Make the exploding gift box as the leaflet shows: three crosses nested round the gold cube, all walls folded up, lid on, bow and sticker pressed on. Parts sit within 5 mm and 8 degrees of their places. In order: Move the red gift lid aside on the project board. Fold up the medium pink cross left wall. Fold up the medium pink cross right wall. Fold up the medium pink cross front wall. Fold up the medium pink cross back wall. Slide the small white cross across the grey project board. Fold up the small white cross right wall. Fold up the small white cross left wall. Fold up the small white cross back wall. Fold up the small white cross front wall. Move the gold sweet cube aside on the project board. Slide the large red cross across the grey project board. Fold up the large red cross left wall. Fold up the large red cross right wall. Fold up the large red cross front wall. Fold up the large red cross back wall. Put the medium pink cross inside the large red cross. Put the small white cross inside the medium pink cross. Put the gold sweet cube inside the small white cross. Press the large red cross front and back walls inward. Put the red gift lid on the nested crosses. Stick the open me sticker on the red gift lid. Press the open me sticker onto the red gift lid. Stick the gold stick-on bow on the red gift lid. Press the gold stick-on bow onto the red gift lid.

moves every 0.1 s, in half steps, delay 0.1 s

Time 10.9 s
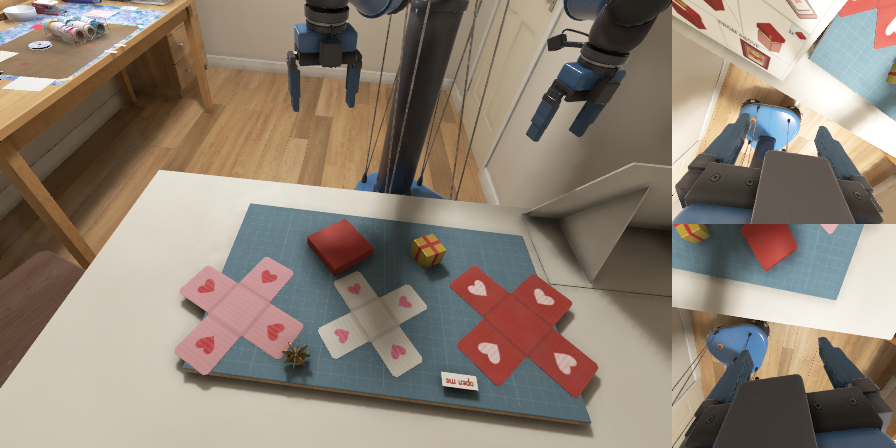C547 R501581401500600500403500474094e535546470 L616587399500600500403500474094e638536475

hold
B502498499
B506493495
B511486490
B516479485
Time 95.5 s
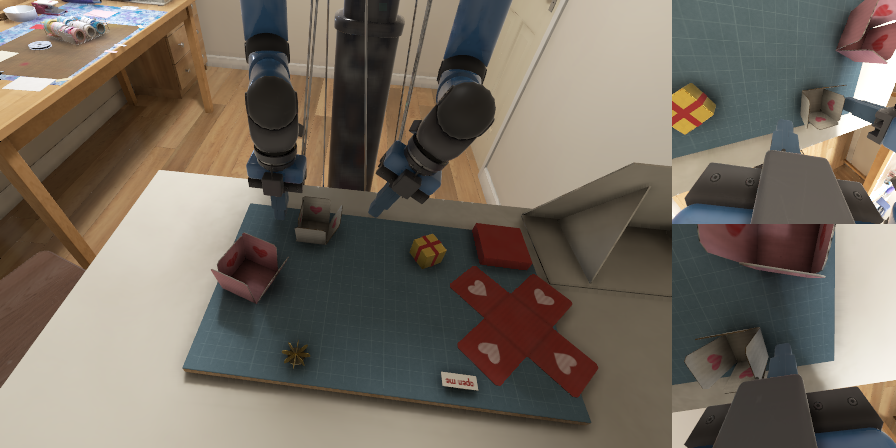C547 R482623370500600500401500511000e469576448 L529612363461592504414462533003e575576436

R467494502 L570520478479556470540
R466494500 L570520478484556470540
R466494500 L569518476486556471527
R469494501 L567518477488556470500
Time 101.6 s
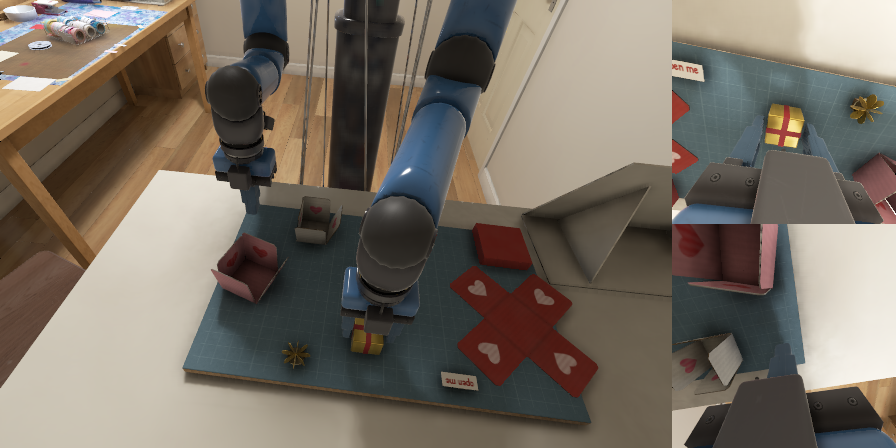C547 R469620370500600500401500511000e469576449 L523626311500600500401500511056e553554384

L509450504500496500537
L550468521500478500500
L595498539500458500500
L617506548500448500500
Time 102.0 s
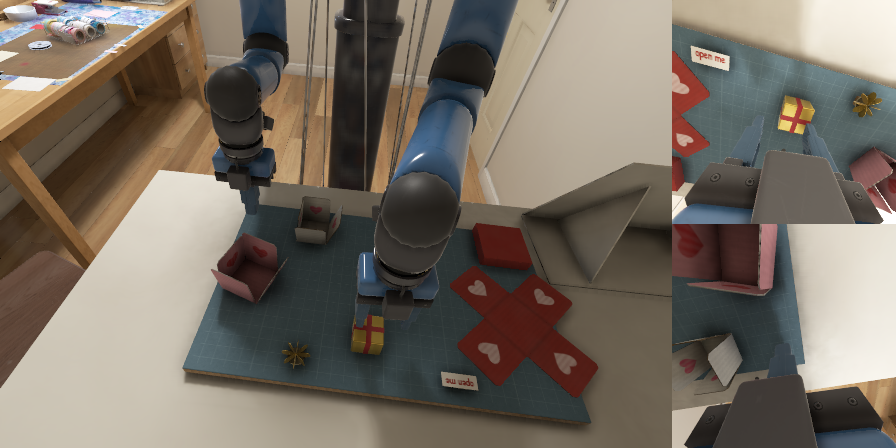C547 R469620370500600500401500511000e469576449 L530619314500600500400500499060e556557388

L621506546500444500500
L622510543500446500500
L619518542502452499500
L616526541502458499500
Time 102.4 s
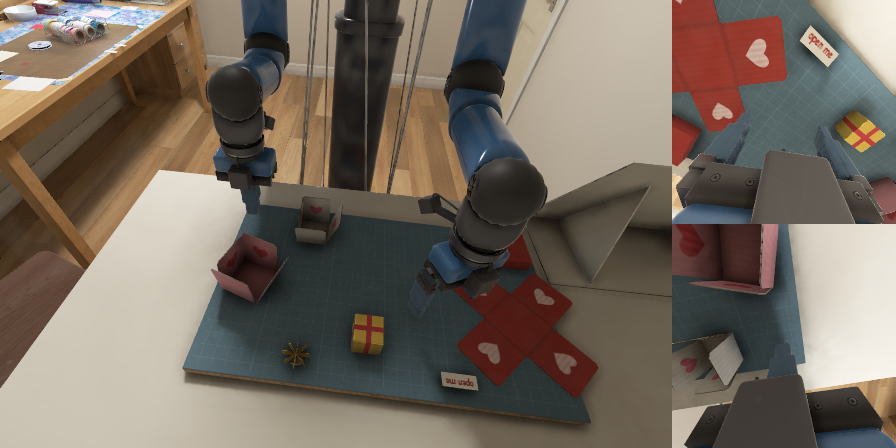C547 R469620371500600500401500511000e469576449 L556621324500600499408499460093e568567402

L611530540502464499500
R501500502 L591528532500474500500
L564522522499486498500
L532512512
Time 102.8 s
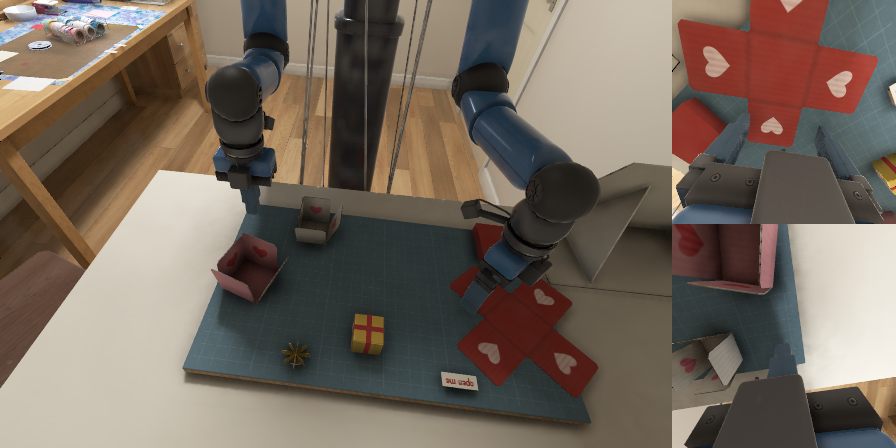C547 R469620371500600500401500511000e469576450 L578627332499600500420499440093e576571411

L509504504
hold
hold
L498514501
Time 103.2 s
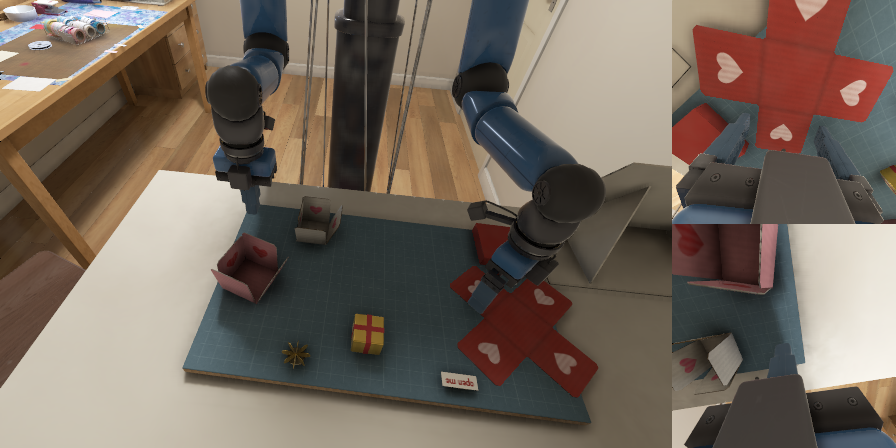C547 R469620371500600500401500511000e469576450 L580628333500600500421500439093e577572413

L500526500
L500524500
L500516500
hold
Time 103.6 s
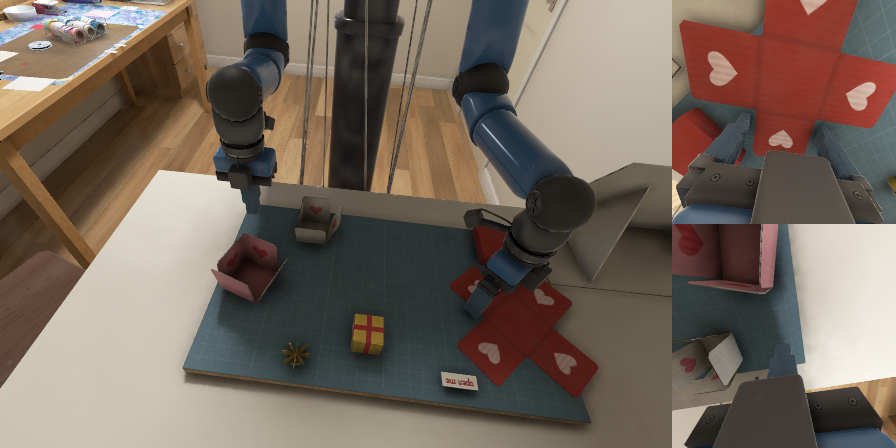C547 R469620371500600500401500511000e469576450 L580633333500600500421500439093e577572413

hold
hold
L500502500500500500484
hold
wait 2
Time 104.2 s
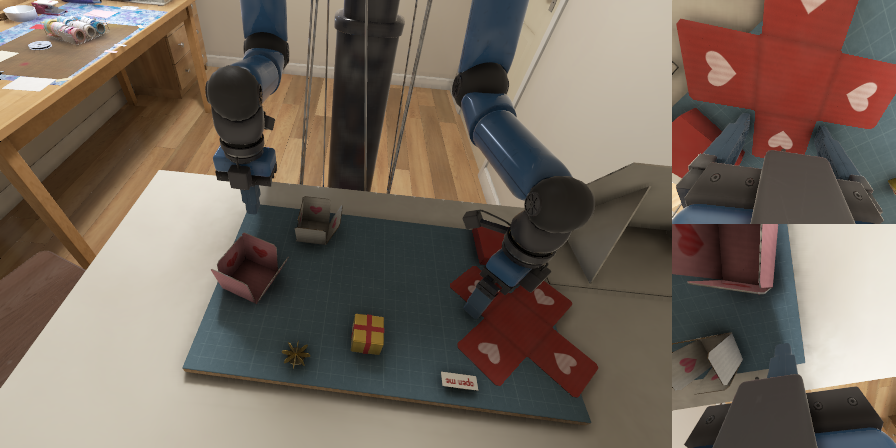C547 R469620371500600500401500511000e469576450 L580633333500600500421500439088e577572413

hold
hold
L496500505500502500496
L487500509500510500500
L476498518500518500500
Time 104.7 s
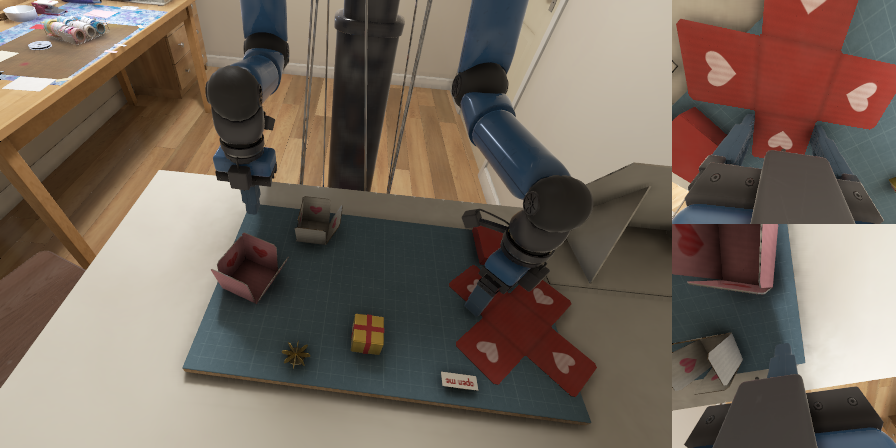C547 R469620371500600500401500511000e469576450 L579633333500600500420500440080e577572413

L465498524502526499500
L460500527500532500500
L460500527500532500500
L459500525500530500500
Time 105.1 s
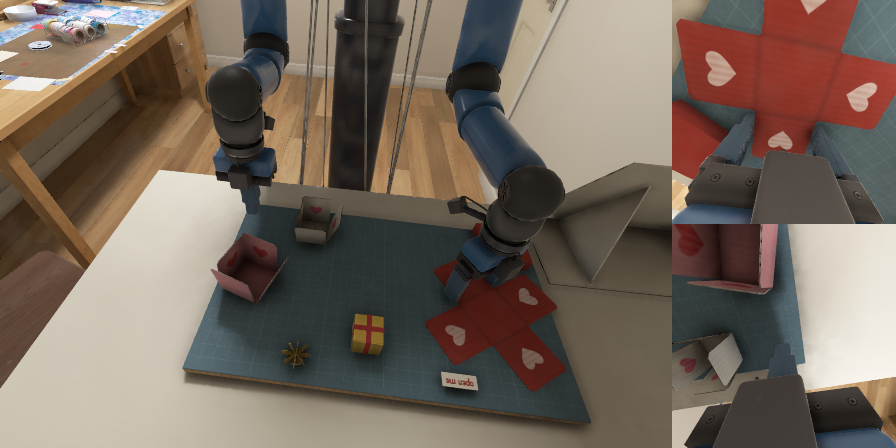C547 R469620371500600500401500511000e469576450 L572633339500600500409500458080e575573418

L461500524501530502500
L457500526501528502500
L450500530500520500500
L445500532500514500500
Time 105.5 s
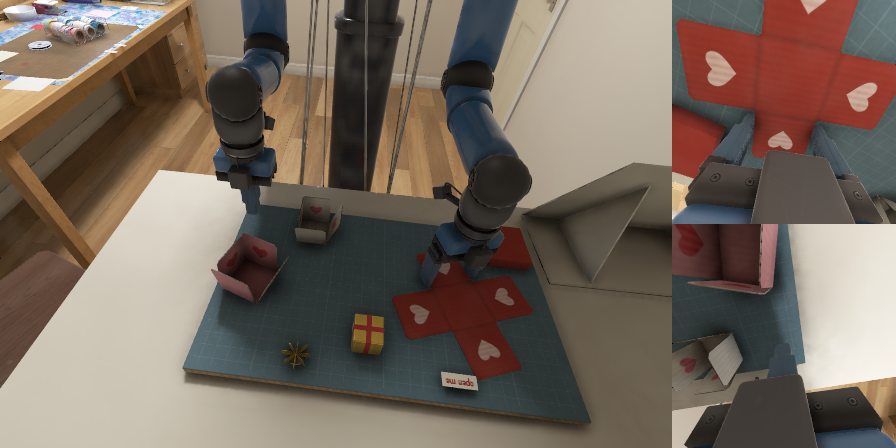C547 R469620371500600500401500511000e469576450 L562633344500600500402500479080e574574423

L444500531500514500500
L444500531500514500500
L446500530501512502500
L453500526501510502500
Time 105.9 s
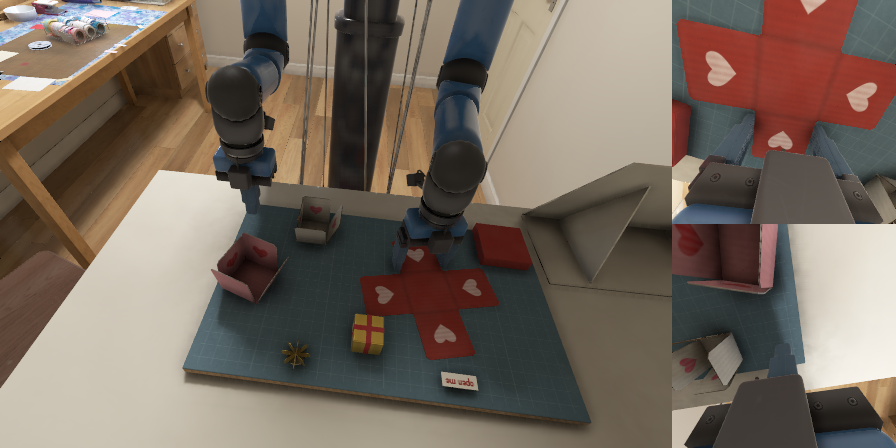C547 R469620371500600500401500511000e469576450 L549633351500600500401500489080e573575427

L463500520500510500500
L475500513500506500510
L489500506501502502507
hold
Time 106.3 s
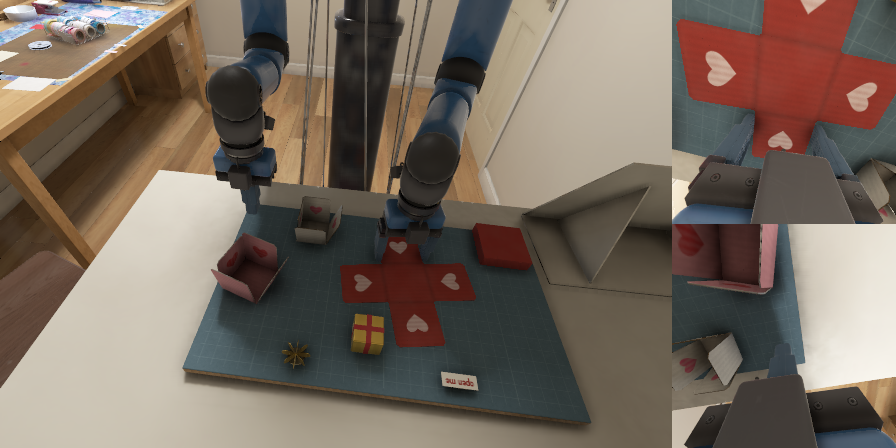C547 R469620371500600500401500511000e469576450 L542633355500600500400500495081e572575429

hold
hold
hold
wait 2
L500484500
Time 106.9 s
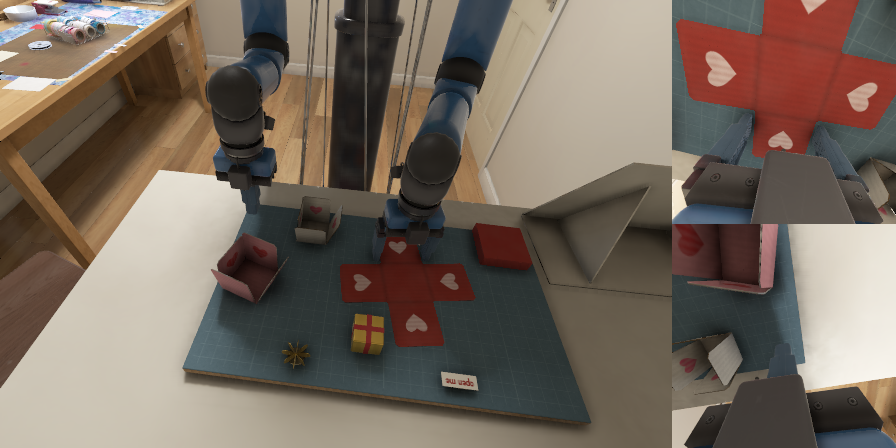C547 R469620371500600500401500511000e469576450 L542633355500600500400500495087e572575429

R508496498501500497500 L500472496500504500460
R538484486501498490500 L500478470500526500460
R570472473503496480500 L501492443500550500460
R586472465504494470500 L501498431502562499460
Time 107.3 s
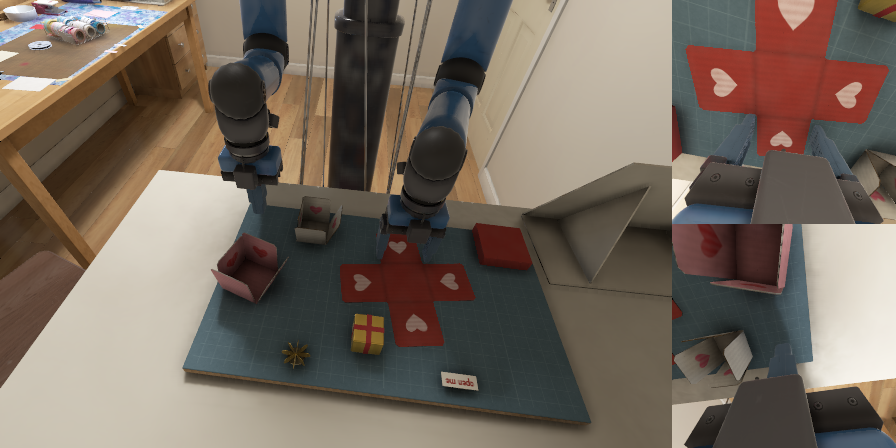C547 R475618369505600501401505510000e469576448 L542629351500600500400500509072e571575427

R586476457503494464500 L503498430500564500460
R587480455501494461500 L503496430500562500460
R587486455499494462500 L501496431499562498460
R588494456500494463500 L499496432497562499469
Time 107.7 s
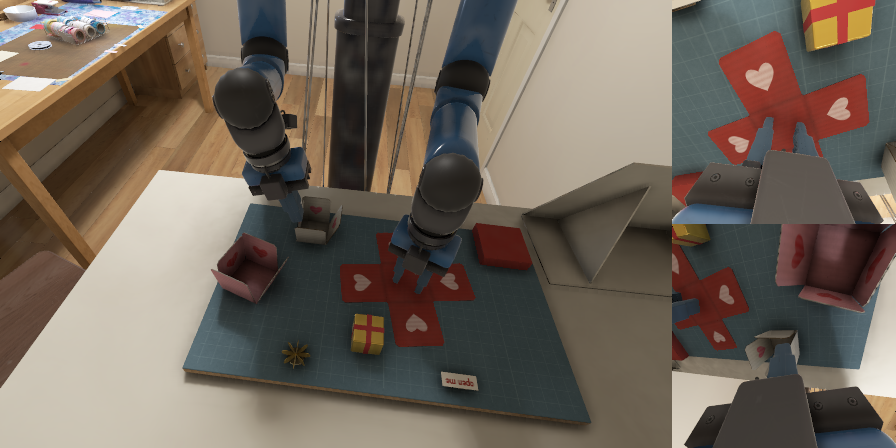C547 R497613358534594504406534505000e470574434 L543628333500600501419500559016e566570409

R591504457498494462500 L499496432498562501500
R590514460496494463500 L501496431500562500500
R588524465496496463500 L501496431500562500500
R586538474496496463500 L502496433500564500500
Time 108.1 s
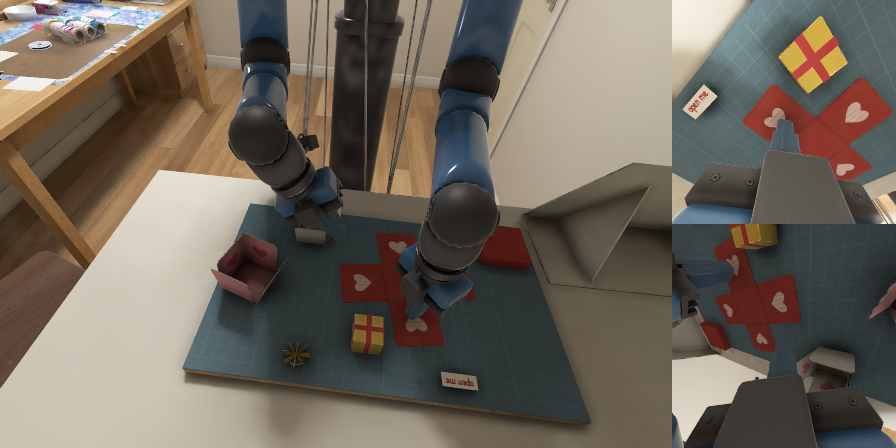C547 R514615350555583505417555501000e472573428 L543628319500600500451500587000e564565398

R579546482495496466500 L501496436498562501500
R560544492495498473500 L501496447498548501500
R540534499497500481500 L500496463500534500500
R522520502 L500498479500518500500
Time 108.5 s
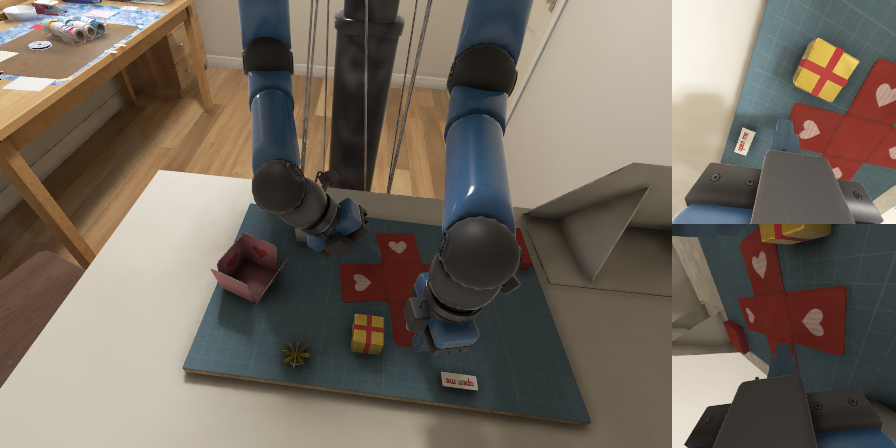C547 R530624347572569505431572497000e474571423 L543628306500600501490499599000e562556384

R505506502498502496500 L499498494497506499500
hold
hold
R512516500 L502516504
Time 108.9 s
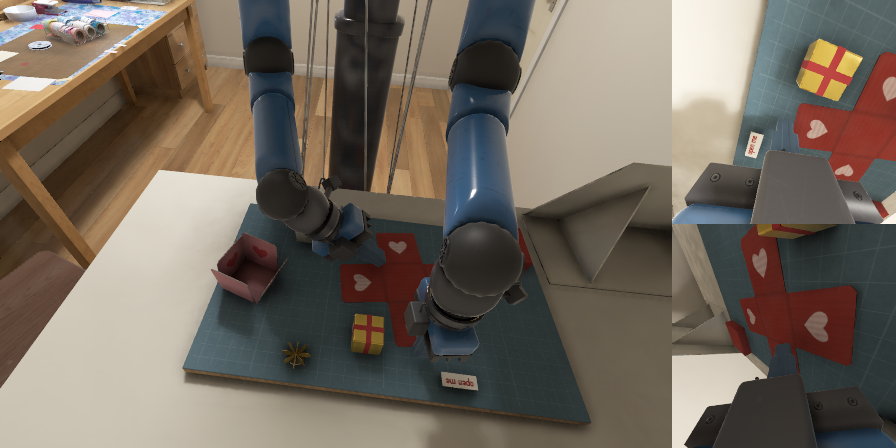C547 R531626347574567504433574497000e474571423 L543627305500600500495500600000e562554381

R522530502500498500500 L502532504
R517528502 L502530504
R506518499 L500516504
R498510501 L499506510
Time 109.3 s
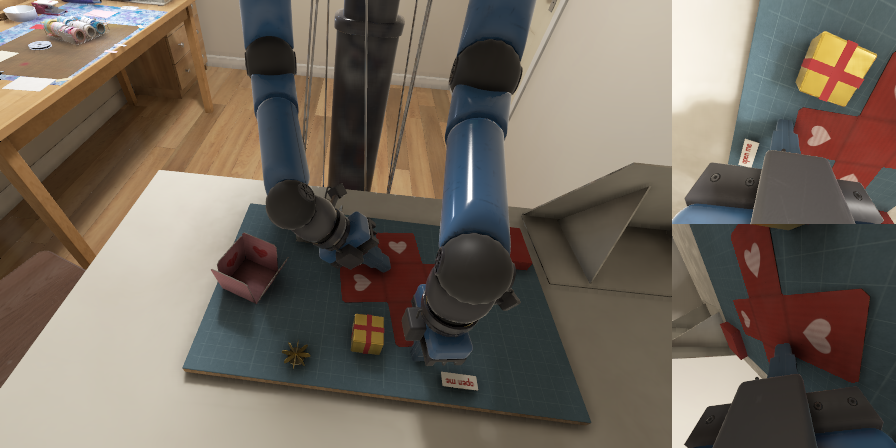C547 R535631347574567504434575496000e475570421 L544633306500600500495500600000e562554381

L499502514
hold
R498508501 L501500506
L500492504503500501500
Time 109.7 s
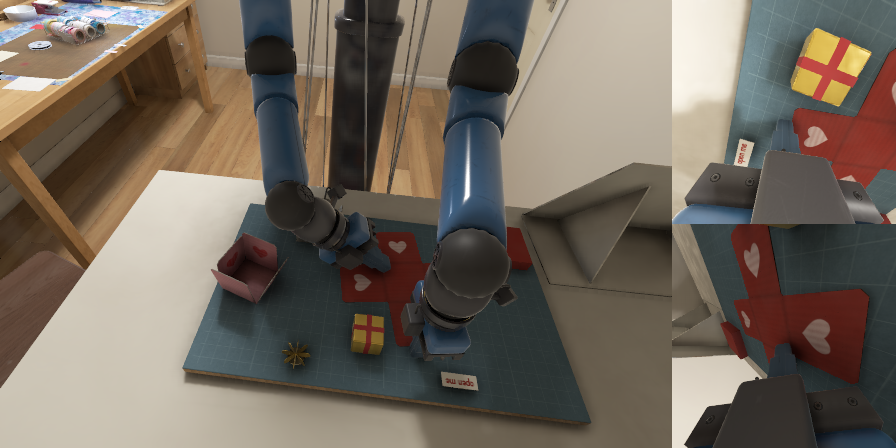C547 R534631348575566505434575496000e475570420 L544633307500600499495501600000e562555383

L498484505
L499468510
L498456517
L498452526
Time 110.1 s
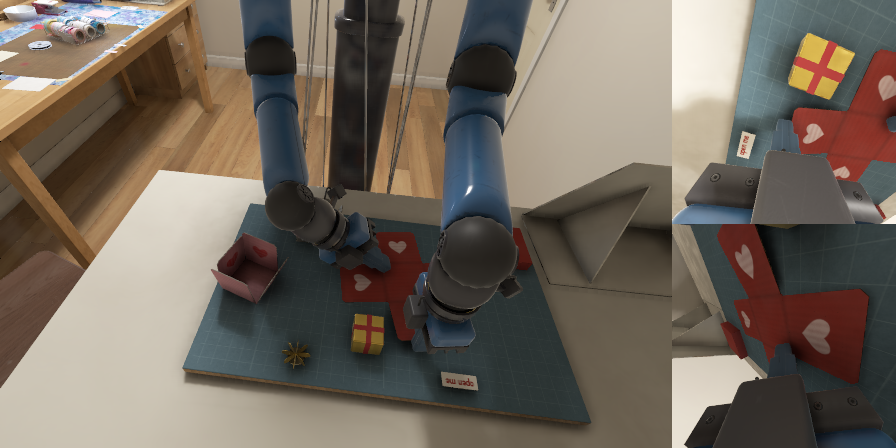C547 R534631348575566505434575496000e475570420 L543627308500600499495501600000e562557385

L498452538
L497464549
L497480557
L498498563
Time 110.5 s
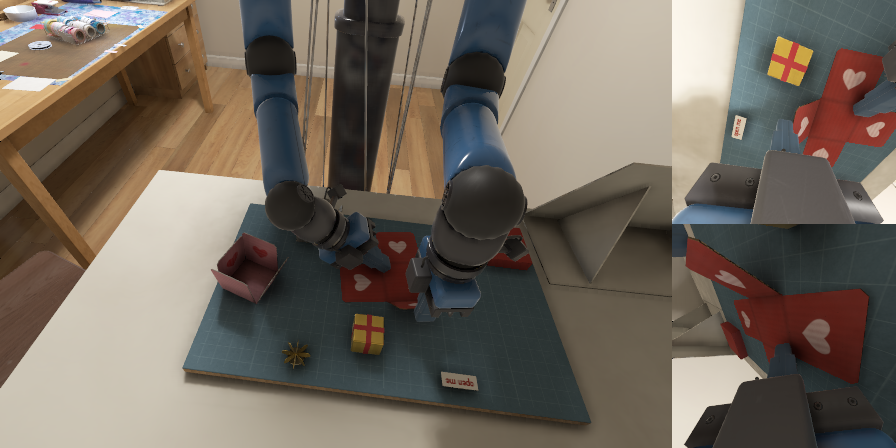C547 R534631348575566504434575496000e475570420 L543617317500600499495501600000e563562393

L497502561
L497508552
L498514542
L500518537
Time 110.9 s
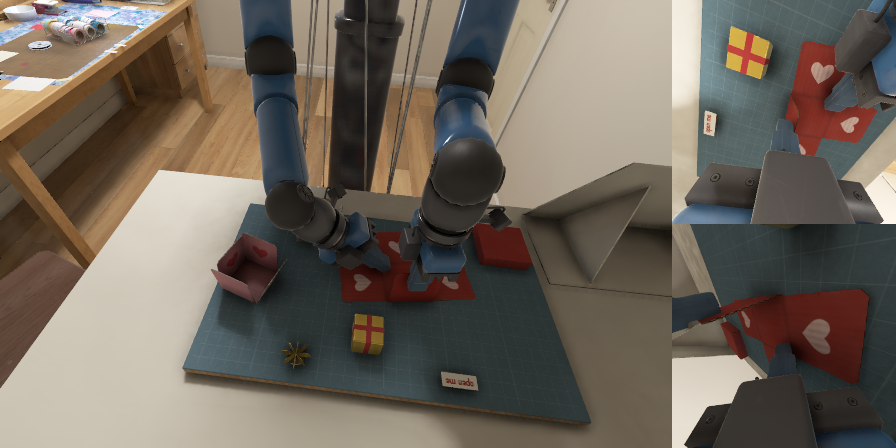C547 R534631348575566504434575496000e475570420 L542618329500600499495501600000e565568404

L498520533
L499520523
R493506499 L500516513
R468492499 L499512507
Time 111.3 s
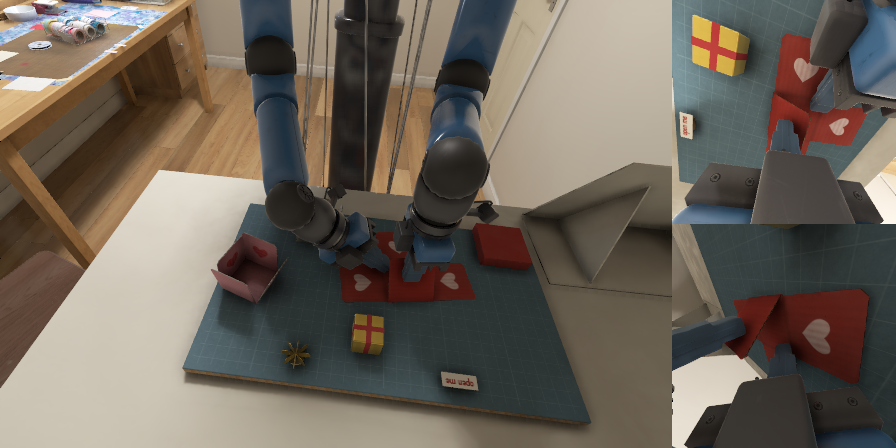C547 R534631348575566504434575496000e475570420 L542622335500600500495500600000e567571411

R440474499 L498512505
R436448496 L499518510
R443434497 L499526514
R468454499 L500532512
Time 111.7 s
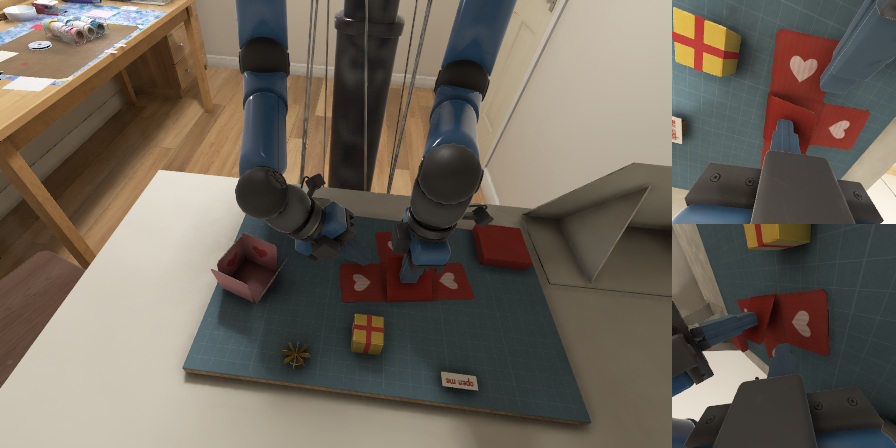C547 R523623347574567504433575496000e472571423 L542626337500600500495500600000e567571413

R491484500 L499532507
L502520504
hold
R500500500
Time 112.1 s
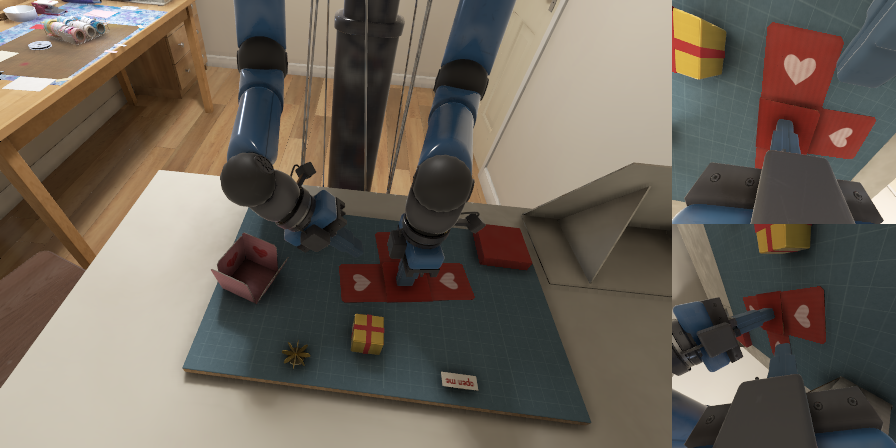C547 R520619347574567504433574496000e471571424 L542631339500600500495500600000e567572414

hold
hold
hold
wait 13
L501486493
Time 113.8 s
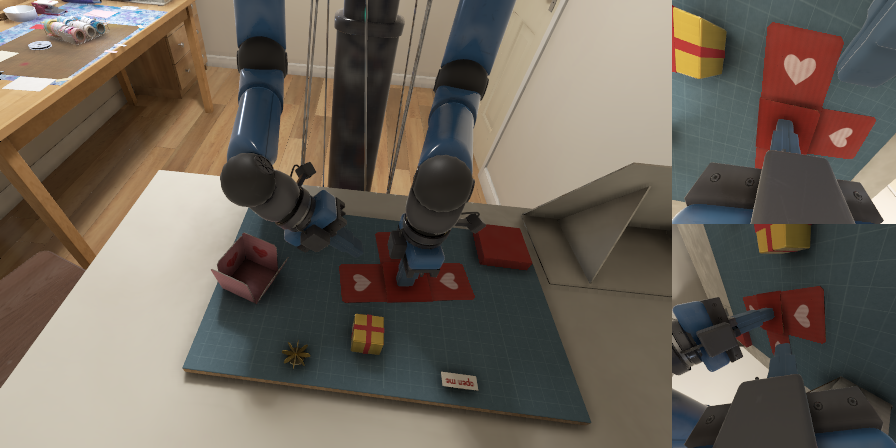C547 R520619347574567504433574496000e471571424 L542631339500600500495500600000e567572414

L501468481
L502462470
L502468462
L502480458
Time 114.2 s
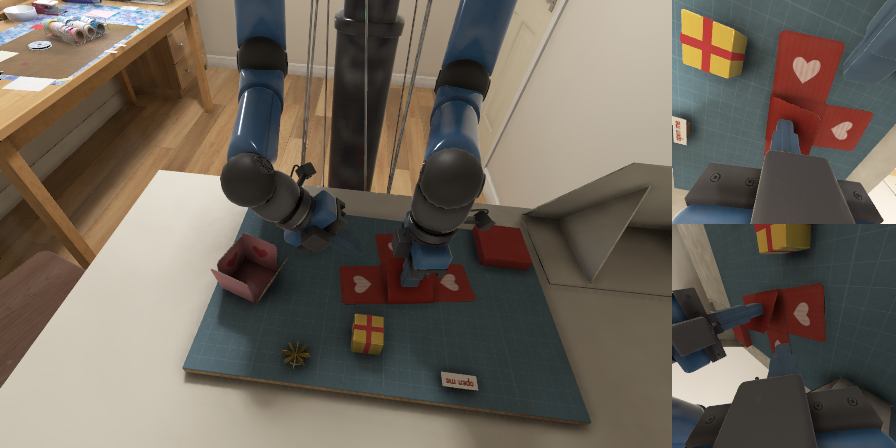C547 R520619347574567504433574496000e471571424 L542624333500600500495500600000e566570409

L501488456
L501490461
R502500499 L503484469
R509504491 L507452487
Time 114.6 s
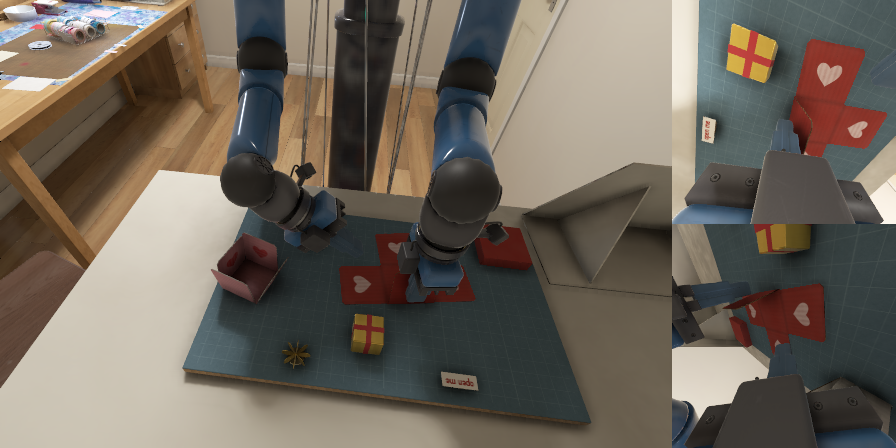C547 R520619347574567504433574496000e471571424 L542622325500600500495500600000e565567402

R516508484 L507424512
R520510482499500498500 L504444553
R519510481 L499482590
R519510480499500498500 L496510605
